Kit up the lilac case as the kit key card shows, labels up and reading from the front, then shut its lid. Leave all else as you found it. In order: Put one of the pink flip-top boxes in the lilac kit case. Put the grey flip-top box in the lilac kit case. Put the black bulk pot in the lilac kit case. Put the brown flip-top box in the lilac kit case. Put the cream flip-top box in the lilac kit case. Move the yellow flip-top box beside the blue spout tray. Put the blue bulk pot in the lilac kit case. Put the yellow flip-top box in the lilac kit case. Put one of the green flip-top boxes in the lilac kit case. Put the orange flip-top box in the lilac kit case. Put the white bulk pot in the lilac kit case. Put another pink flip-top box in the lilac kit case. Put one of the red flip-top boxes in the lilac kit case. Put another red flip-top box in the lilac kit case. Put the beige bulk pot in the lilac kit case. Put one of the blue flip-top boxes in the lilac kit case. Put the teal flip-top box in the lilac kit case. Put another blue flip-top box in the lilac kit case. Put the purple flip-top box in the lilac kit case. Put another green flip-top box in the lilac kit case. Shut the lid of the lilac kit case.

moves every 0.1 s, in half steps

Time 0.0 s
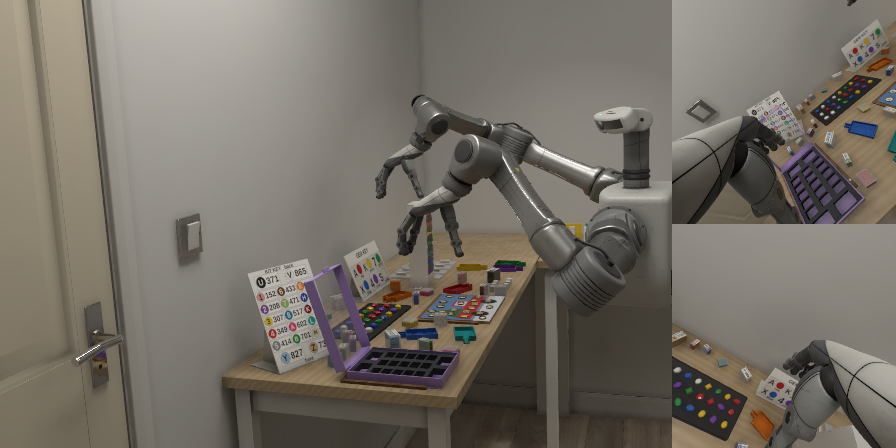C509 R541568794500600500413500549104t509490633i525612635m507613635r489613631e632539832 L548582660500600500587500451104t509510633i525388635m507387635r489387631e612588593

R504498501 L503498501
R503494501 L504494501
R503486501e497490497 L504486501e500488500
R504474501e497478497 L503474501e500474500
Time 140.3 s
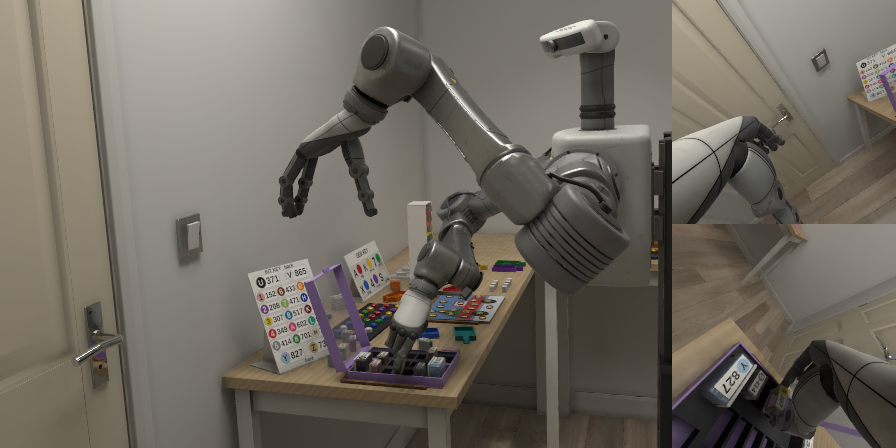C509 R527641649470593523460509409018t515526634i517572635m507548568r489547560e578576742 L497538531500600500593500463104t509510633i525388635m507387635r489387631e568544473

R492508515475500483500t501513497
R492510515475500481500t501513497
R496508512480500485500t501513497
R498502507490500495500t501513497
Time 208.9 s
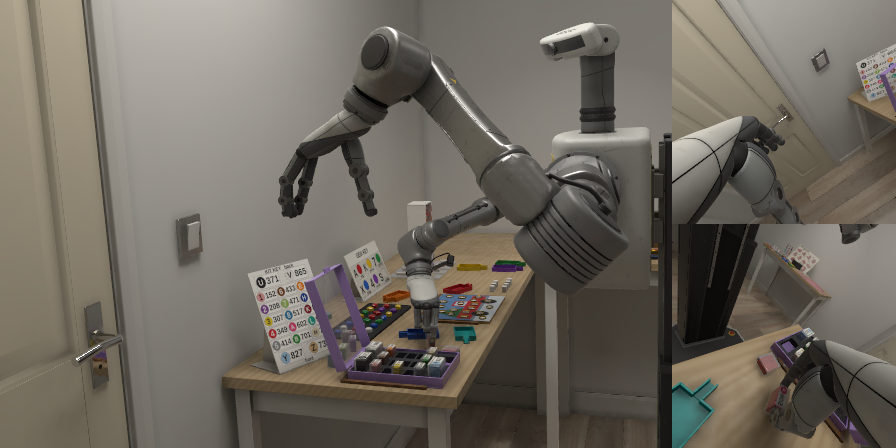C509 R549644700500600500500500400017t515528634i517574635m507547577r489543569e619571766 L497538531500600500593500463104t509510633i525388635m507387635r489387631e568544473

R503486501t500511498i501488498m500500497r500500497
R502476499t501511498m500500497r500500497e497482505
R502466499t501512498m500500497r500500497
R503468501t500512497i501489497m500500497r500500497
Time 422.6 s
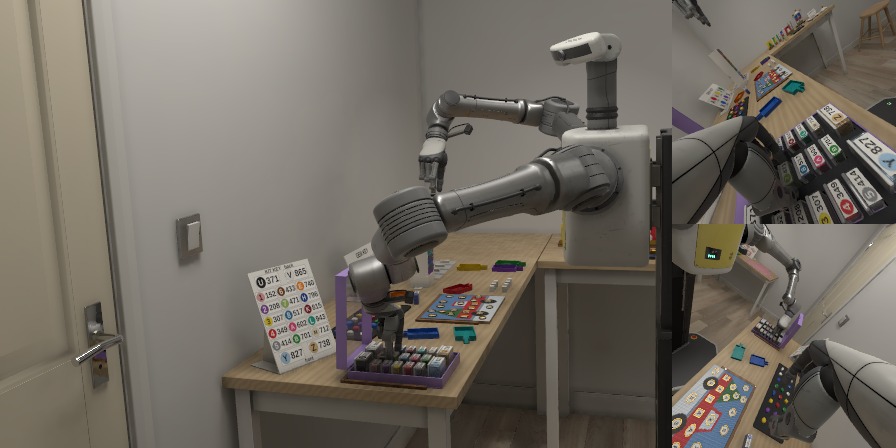C509 R569566799499600499456499410029t513519634i516582636m507547580r489543571e663521816 L525642665500600500467500406021t514475634i517425635m507452567r489453560e529552566

L502486499t500501500i500499500
L502474499i500499500m500501503r500501502
L504460499i500499500m500501506r500502505
L506434500500500494500t500501500i500498500m500500507r500501506
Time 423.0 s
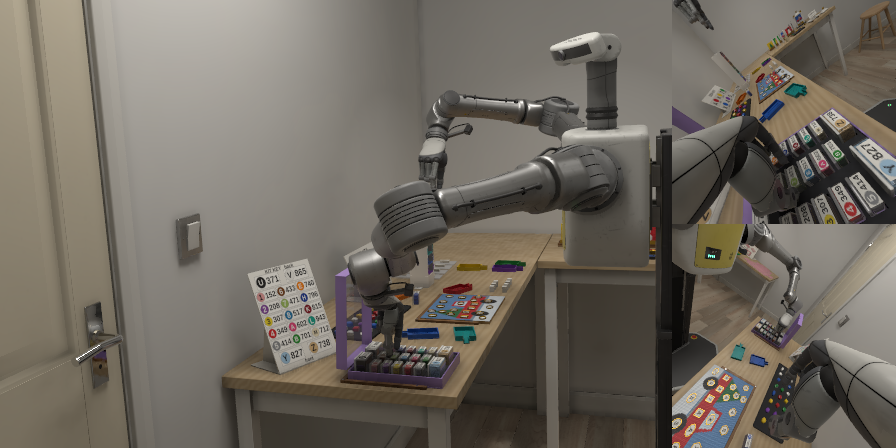C509 R569566799499600499456499410029t513519634i516582636m507547580r489543571e663521816 L525637665500600500467500405022t514476634i517423635m507453570r489455563e529549565

L514406504498500482500m500500507r500501506
Re494504502 L513384506498500473500m500500506r500501505e494438508
L508374510496500470500m500501505r500501504
L489372512495500472500m500500502r500501503
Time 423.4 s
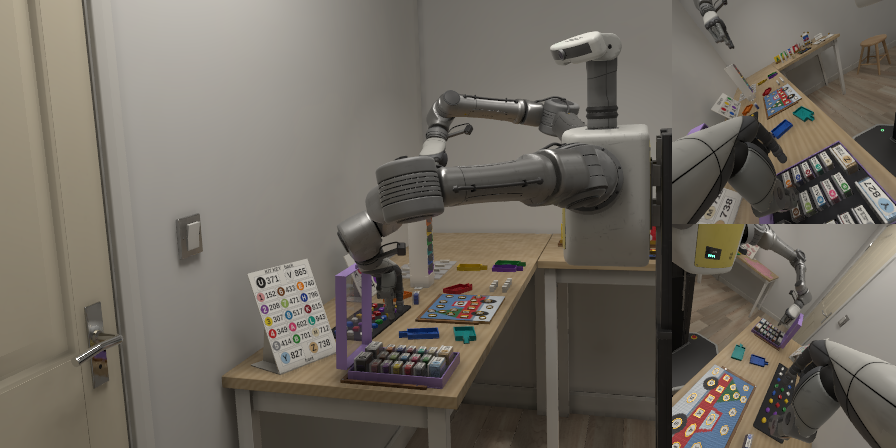C509 R569566799499600499456499410029t513519634i516582636m507547580r489543571e663521817 L527618666513599499468503405024t514477634i517421635m507453578r489456569e529536565

L470376512495500478500m500500502
L448384515494500489500e486458534
L427398520494500496500
L410420527494500502500
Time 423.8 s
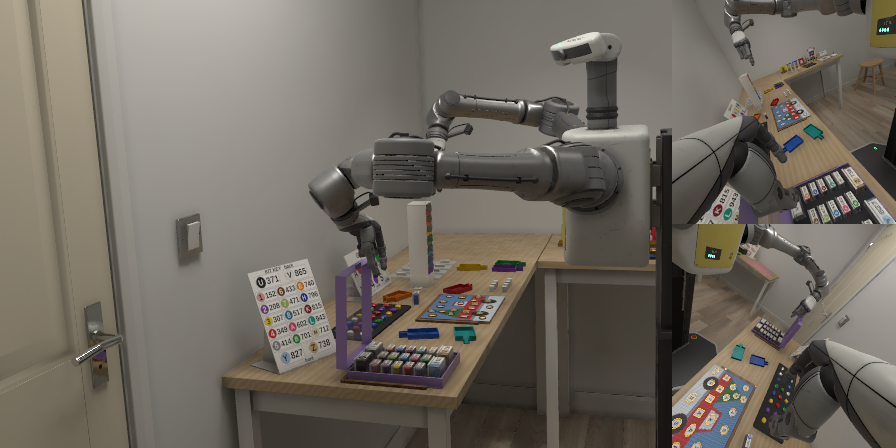C509 R569566799499600499456499410029t513519634i516582636m507547580r489543571e663521817 L517590670525597495469503405024t514477634i517421635m507453580r489457571e527528571

L399448531496500508500
L406488529497500509500e470508569
L430532523498500507500e476522556
L460556513e485530537
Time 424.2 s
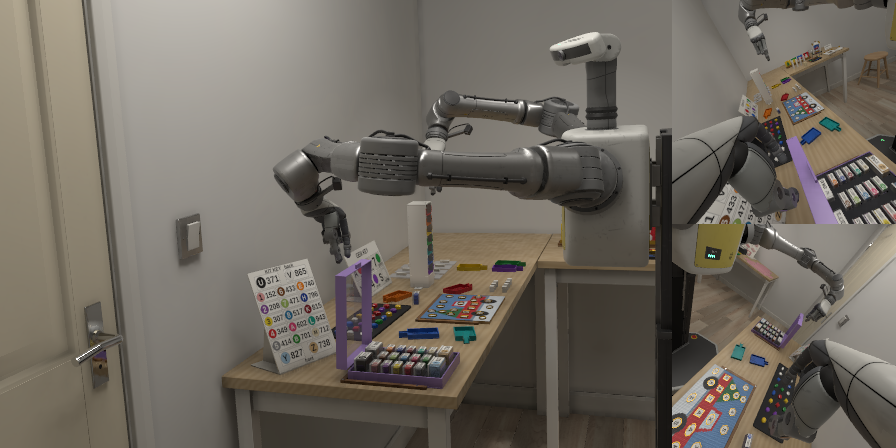C509 R568566800499600499456499410029t513519634i516582636m507547580r489543571e663521816 L498587677521598493468500405024t514477634i517421635m507453580r489457571e522529583

L484560503e493530517
L499544496
L503520495
hold
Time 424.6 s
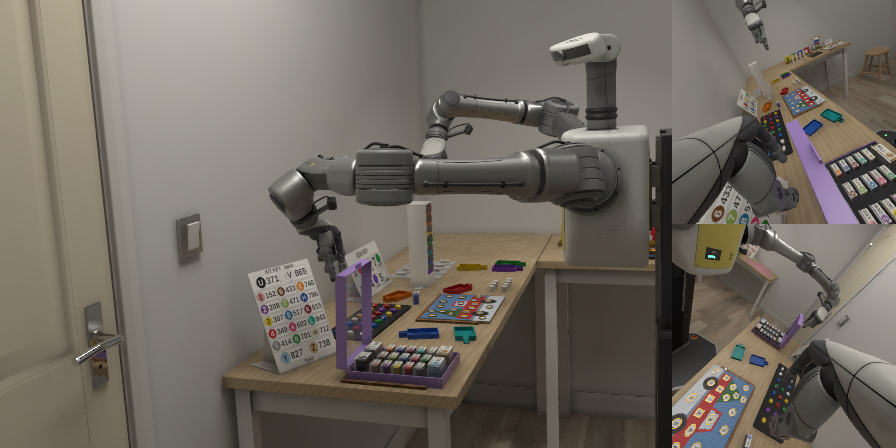C509 R569566799499600499456499410029t513519634i516582636m507547580r489543571e663521816 L495596677520598492468499405024t514477634i517421635m507453580r489457571e521533585

hold
hold
L513500494
L524500490
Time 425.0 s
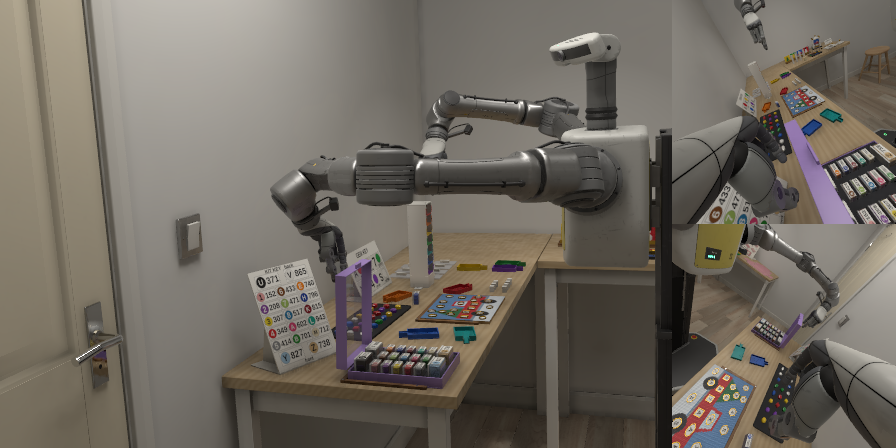C509 R569566799499600499456499410029t513519634i516582636m507547580r489543571e663521816 L496596677520598492468499405024t514477634i517421635m507453580r489457571e521533584

L537498484
L550496479
L559498474
L567502472500500500500e519486460
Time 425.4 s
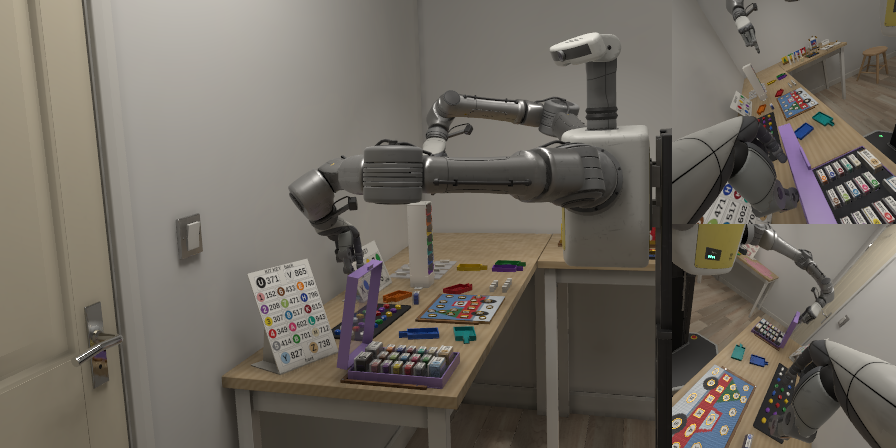C509 R569566799499600499456499410029t513519634i516582636m507547580r489543571e663521816 L508596672519598492469499405024t514477634i517421635m507453580r489457571e524532577

L576508469
L582516467
L576522469
L565524474
